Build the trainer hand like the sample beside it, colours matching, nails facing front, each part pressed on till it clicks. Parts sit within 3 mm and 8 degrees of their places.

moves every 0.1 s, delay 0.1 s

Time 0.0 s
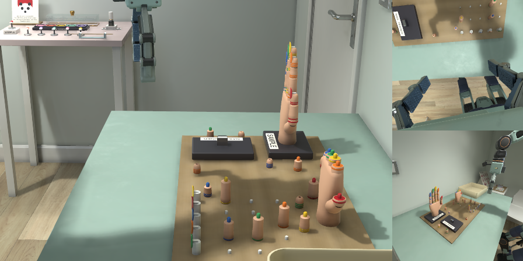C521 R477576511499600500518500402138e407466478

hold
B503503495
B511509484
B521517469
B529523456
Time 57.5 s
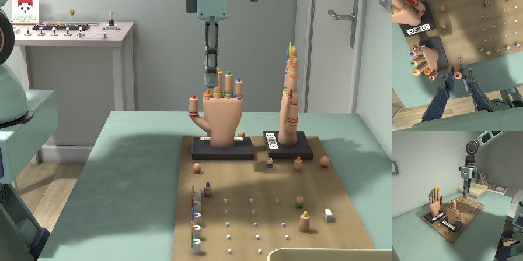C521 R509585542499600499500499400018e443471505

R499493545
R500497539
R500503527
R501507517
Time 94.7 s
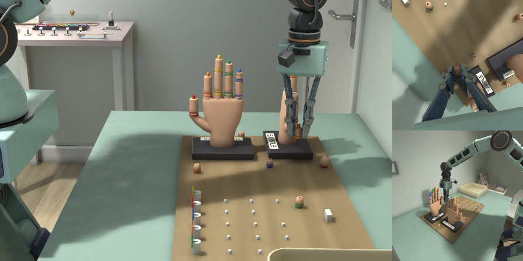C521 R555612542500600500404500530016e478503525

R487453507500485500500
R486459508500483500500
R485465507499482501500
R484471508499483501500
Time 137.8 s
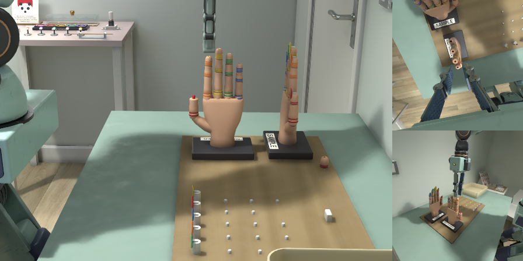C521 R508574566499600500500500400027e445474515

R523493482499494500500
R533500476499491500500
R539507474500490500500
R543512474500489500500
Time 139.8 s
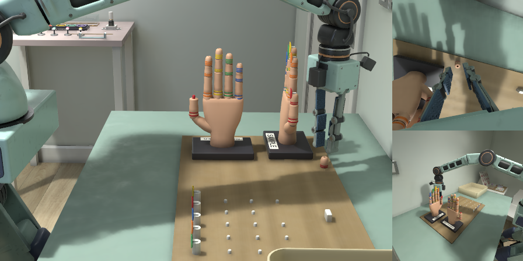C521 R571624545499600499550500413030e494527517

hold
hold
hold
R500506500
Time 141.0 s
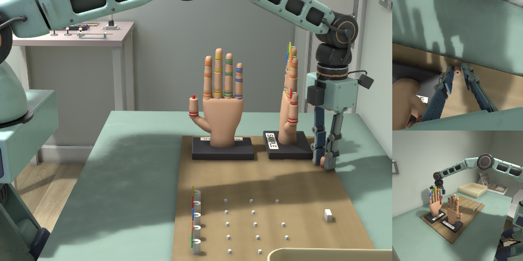C521 R572634545499600499550500413019e495532517

hold
hold
hold
R500493500
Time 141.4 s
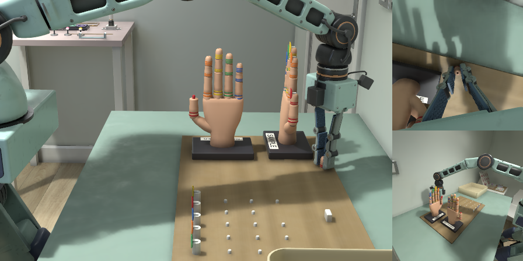C521 R571634545499600499550500413016e495532517

R498484499
R493475496500501500500
R487469493500502500500
R480463490500503500500
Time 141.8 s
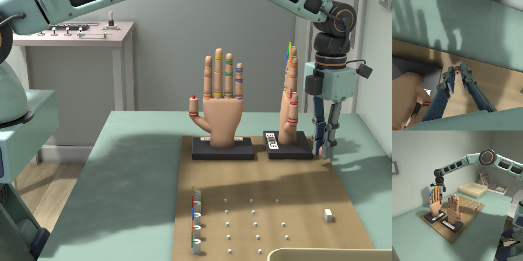C521 R570628545499600499549500413016e494526517

R475459488500504501500
R472459488500505501500
R470460489500505501500
R468461491499506501500
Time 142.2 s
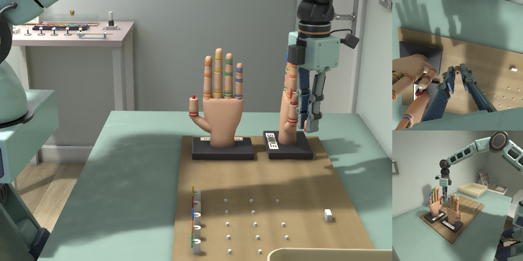C521 R558609539500600500543500410016e485505512

R468461492499506501500
R467461494500506501500
R467461497500506501500
R465462500500507501500
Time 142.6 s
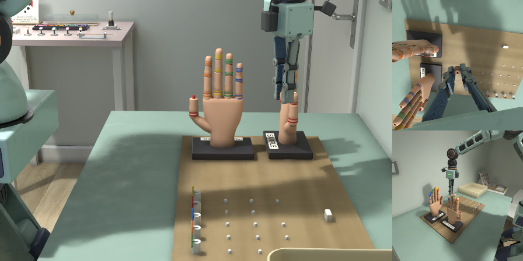C521 R544592536500600500535500406016e470488509

R465463503499507501500
R464464507499507502500
R464466512500508502500
R464469517500508501500
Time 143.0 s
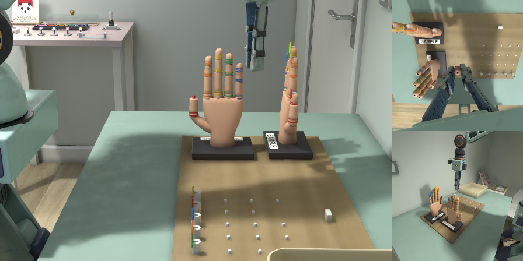C521 R529576538500600499525499403016e455476507

R463472521500508501500
R463478527500508501500
R465486532500509501500
R468500535500508501500
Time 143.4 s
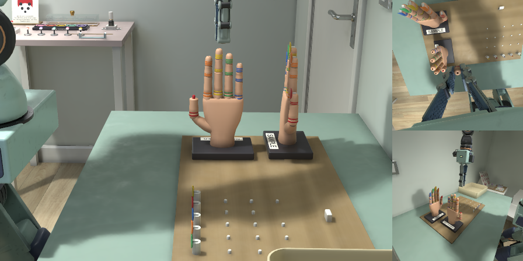C521 R513565549500600499512499401016e441470506

R472514536500507500500
R479529530500506500500
R485539523501504500500
R492541514501502500500
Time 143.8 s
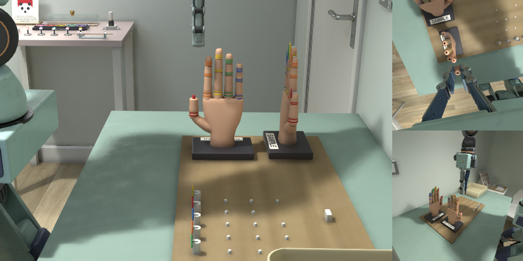C521 R502573563500600499502499400016e439470510

R496536507
R499528503501501500500
R499520501
R500510500500500500500
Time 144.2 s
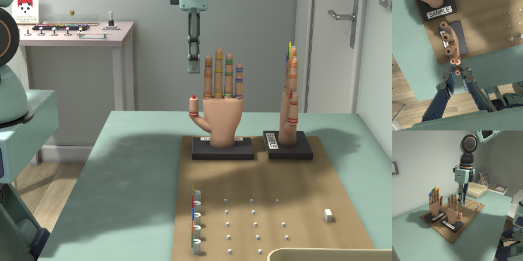C521 R500586566499600499500499400016e444473515

hold
hold
hold
hold
R500508500
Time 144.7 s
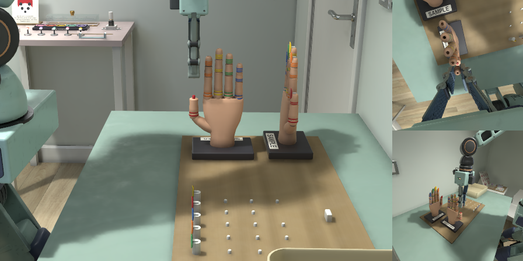C521 R500589566499600499500499400016e445474515

R500517500
R500519500
R500516500
R500512500
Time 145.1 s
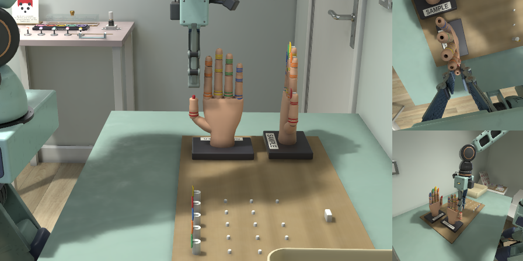C521 R500595566499600499500499400016e447475517

R500510500
R500508500
R500507500
R500507500
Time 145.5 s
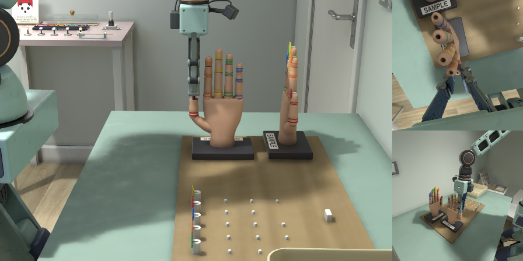C521 R500599566499600499500499400016e449477518

R500510500
R500514500
R500516500
R500515500
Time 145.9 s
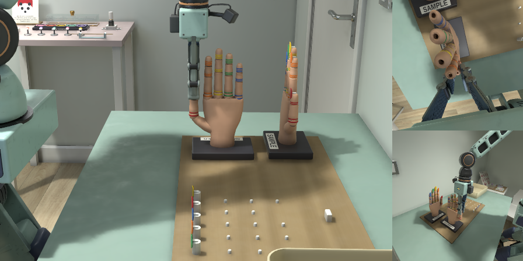C521 R500601566500600499500499400016e450477519

hold
R500511500
R500506500
R500502500
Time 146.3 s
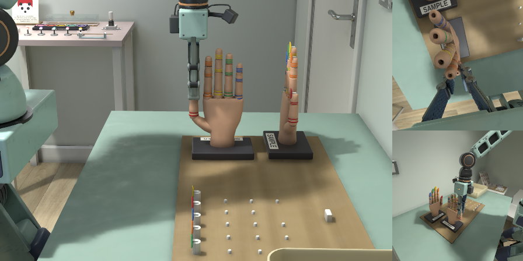C521 R500601566500600499500499400016e450477519

R500500500
hold
R500499500
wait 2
R500499500500500500512
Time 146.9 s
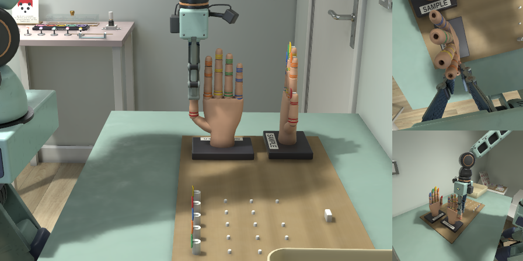C521 R500601566500600499500499400016e450477519

hold
hold
hold
R500496500
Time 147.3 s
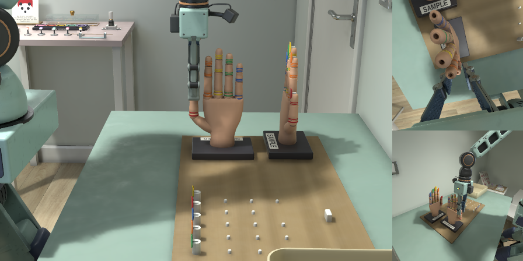C521 R500601566500600499500499400028e450477519

R500489500
R500482499
R500478496500498501500
R500483490500495501488
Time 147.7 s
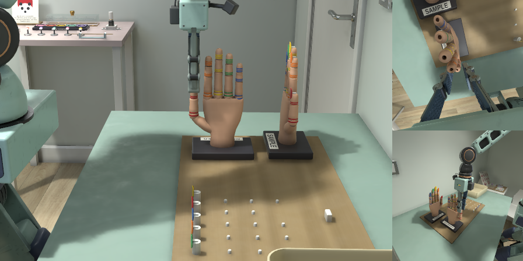C521 R500595565500600499500499400028e448476517

R500491482500491500500
R500500474500486500500
R500504469500483500500
R501507466500482500500
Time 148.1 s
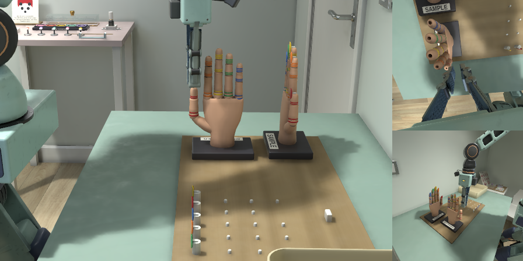C521 R500592557499600500517500401016e445473512

R500509464500481500500
R500510465500482500500
R500511465499482500500
R500512465499481500500
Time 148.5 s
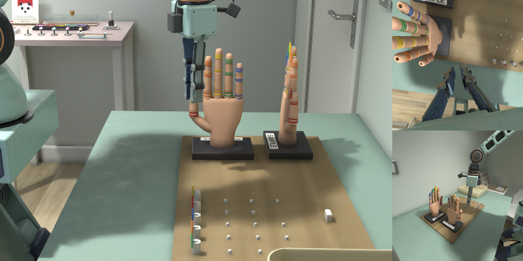C521 R500596541499600500543500410016e443471505

R501512465499481500500
R501512465500481500500
R500513465500481500500
R500514465499481500500
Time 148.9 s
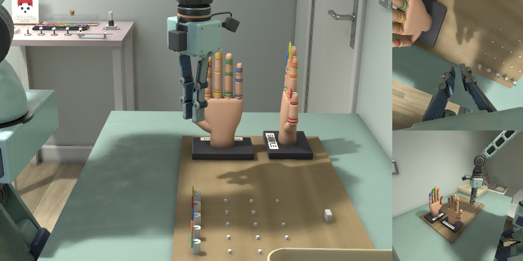C521 R500601528499600500565501424016e443470500

R500514465499482500500
R500514465500482500500
R500514465500481500500
R500515465500481500500
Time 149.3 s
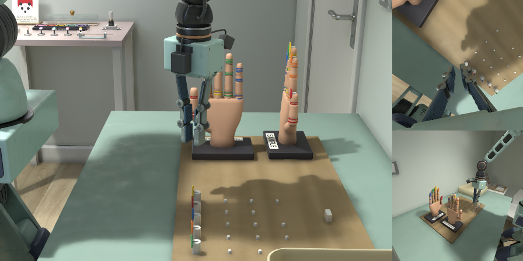C521 R500608511499600500585501448016e445471495

R501515466499482499500
R500515465499481499500
R500515465500481500500
R500516467500482500500
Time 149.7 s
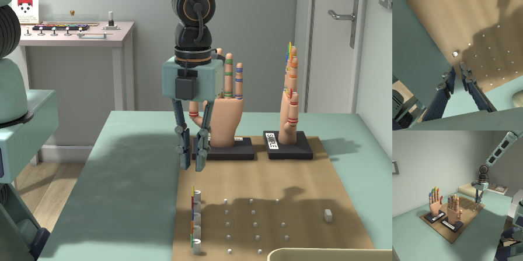C521 R500615495499600500597501474016e449472488

R501515470499484500500
R500513476499487500500
R500510483499491500500
R500506489499495500500
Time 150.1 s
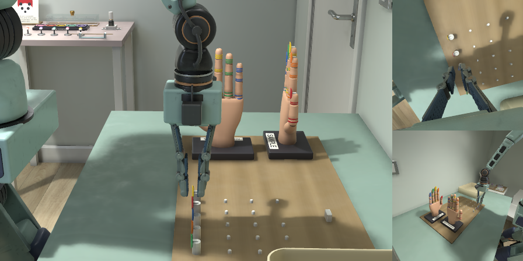C521 R500621484499600500600501496016e454476481

R500503496
hold
hold
hold
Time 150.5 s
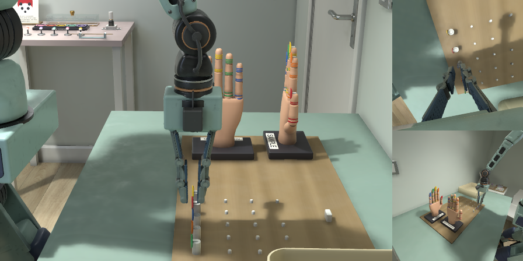C521 R499622482499600500600501499016e455476479

R500509500
R500518500
R500517500
R500509500500500499484
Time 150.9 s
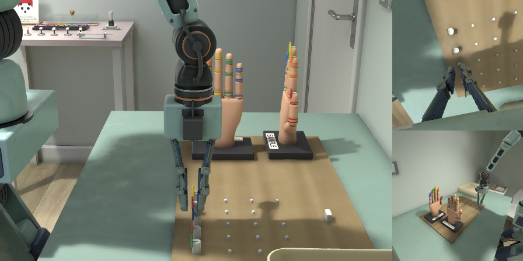C521 R499627482499600500600501499016e459478479

R500504500
R500502500
R500501500
hold
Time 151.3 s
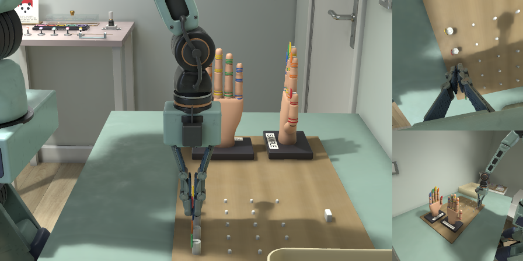C521 R499629482499600500600501499002e461480479

hold
hold
hold
R500493500
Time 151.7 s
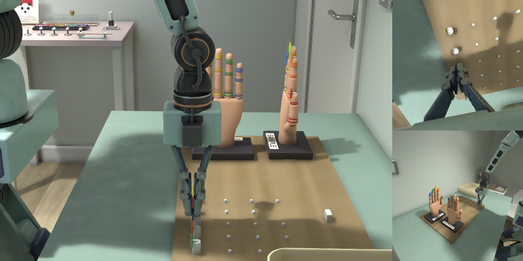C521 R499629482500600500600500499002e461480479

R500484501
R501474505500502500500
R503466510500505500500
R506462520501511501500
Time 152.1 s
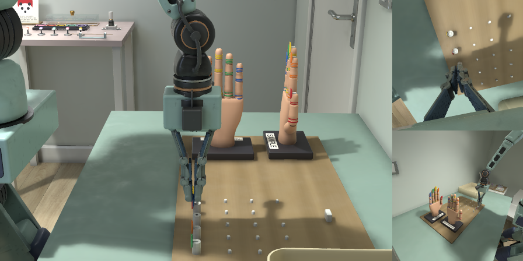C521 R500620483500600499600500497002e455476480

R508462529501515501500
R509466533500517501500
R510470535500518500500
R510473535500518500500
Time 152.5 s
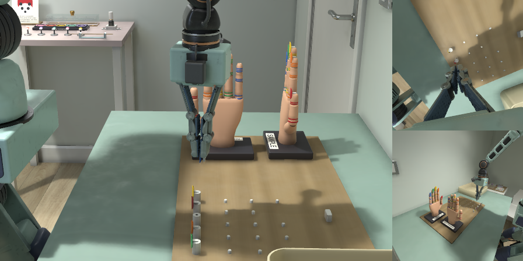C521 R503604495499600499597501474002e445471487

R511475536501518500500
R511477535501518500500
R510478535501518500500
R510479535500518500500
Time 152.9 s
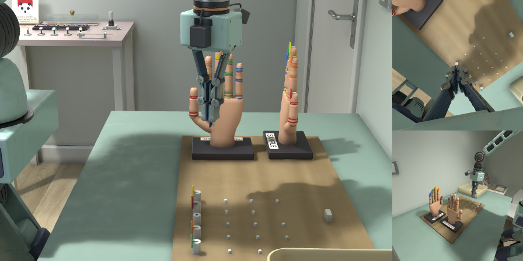C521 R508593511499600499586500449002e442469492

R510479535500518500500
R510480535501518500500
R510481534501518500500
R510482535500518500500
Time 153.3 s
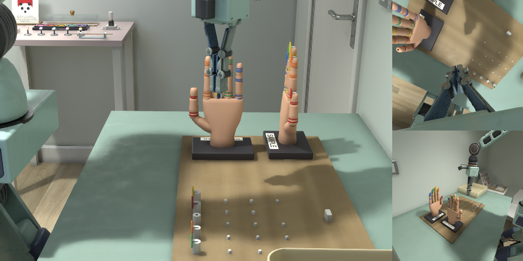C521 R513584526499600499569500427002e443470496

R510483535500518500500
R510483535501518500500
R510484534501518500500
R511484535500518500500
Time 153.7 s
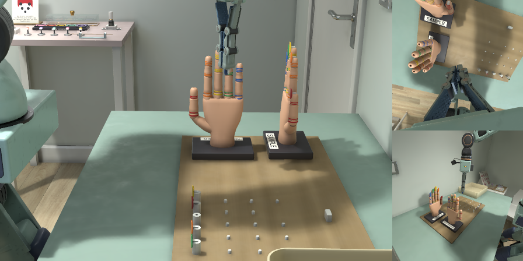C521 R517577539499600499550500413002e447472501

R510486535500518500500
R510487534500518499500
R510487534500518499500
R509489531501516500500
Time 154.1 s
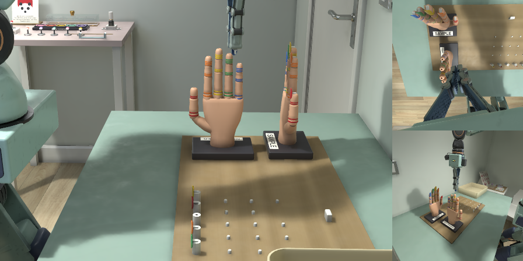C521 R522570557499600499520499402002e452475508

R507493526501514500500
R505498519500510500500
R504501513500507500500
R502502507
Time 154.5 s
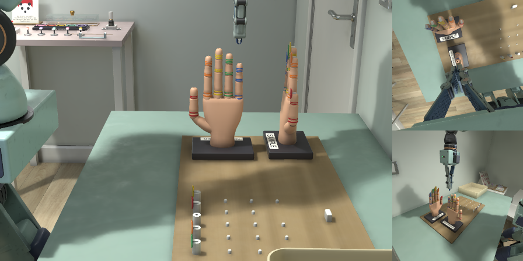C521 R525567566499600499503499400002e457480515

hold
R500500500
hold
R500502500
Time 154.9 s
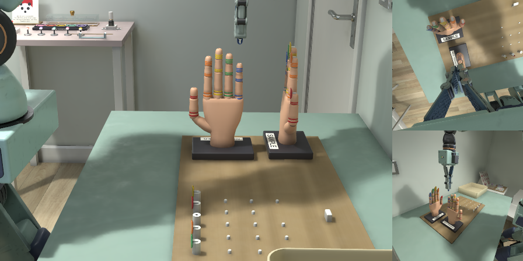C521 R526568568499600499500499400002e458481516

R500510500
R500519500
R500521500
R500516500500500499500
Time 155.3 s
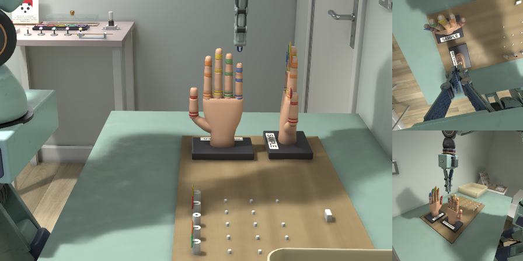C521 R526572568499600499500499400002e458481517

R500512500
R500509500
R500507500
R500505500
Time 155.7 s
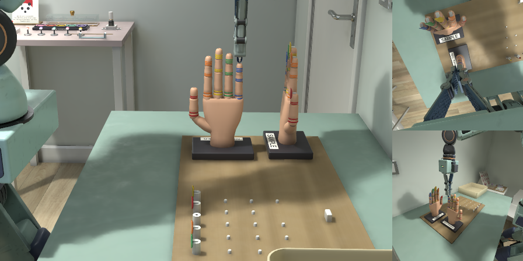C521 R525578568500600499500499400002e459482517

R500504500
R500504500
hold
hold
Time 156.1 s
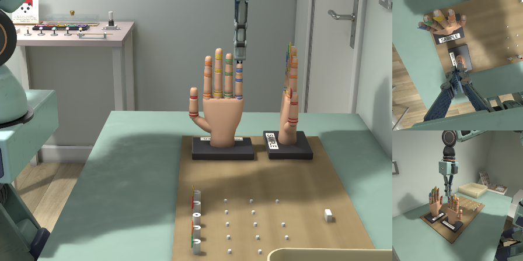C521 R526580568500600499500499400002e460482517

hold
R500504500
R500508500
R500510500
R500513500
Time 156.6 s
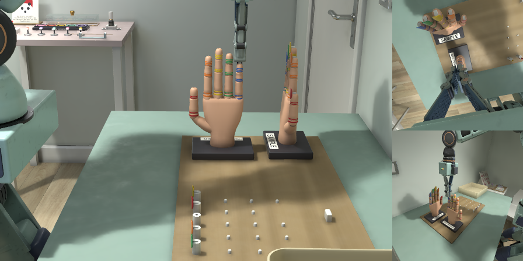C521 R526581568500600499500499400002e460483518

R500513500
hold
R500509499
R500504499
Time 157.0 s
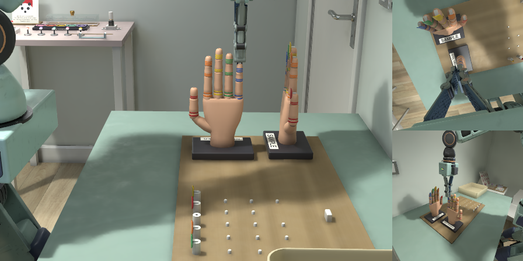C521 R526581568501600499500499400002e460483518

R500501499
R500498500
R500497500
hold
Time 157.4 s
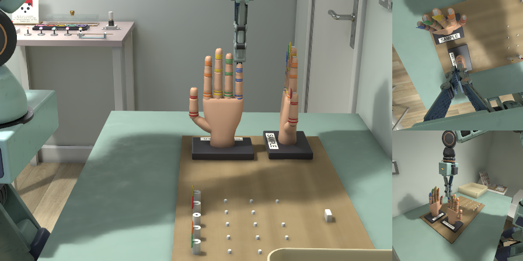C521 R525581568500600499500499400002e460483517

hold
R500499500
R500500500500500500510
R500500500500500500508
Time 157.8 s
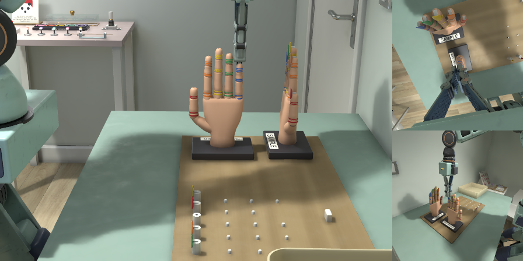C521 R525581568500600499500499400002e460483517

hold
hold
R500499500
R500492500
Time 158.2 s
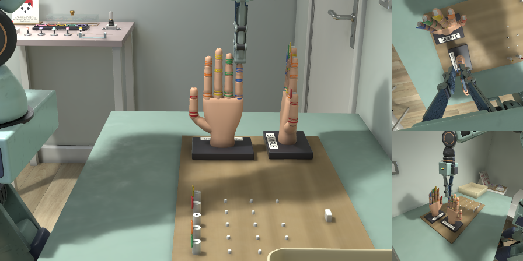C521 R526581568500600499500499400014e460483517

R499485499
R498481496500499501500
R498481491500496501503
R497489481500492500500
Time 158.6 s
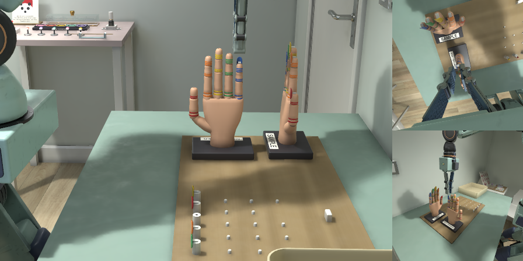C521 R525574567499600499501499400014e458481516

R493500470500488500500
R492508462500485500500
R491512457500482500500
R490515455500481500500
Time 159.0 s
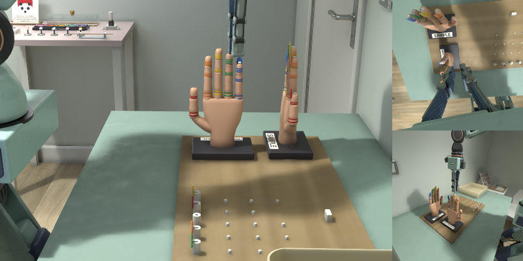C521 R523574555499600499518499402017e454476509

R489517455500482500500
R489518454499482501500
R490519455499481501500
R490520455500481500500
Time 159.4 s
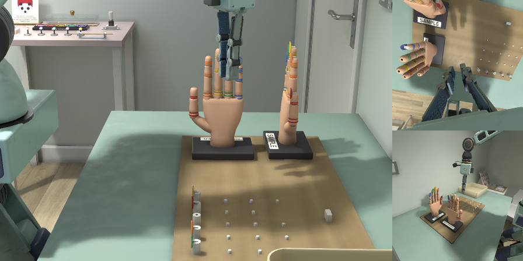C521 R518581536499600500544500410017e448472501

R490521455500482500500
R489521455499482500500
R490522455499481500500
R490522455500481500500
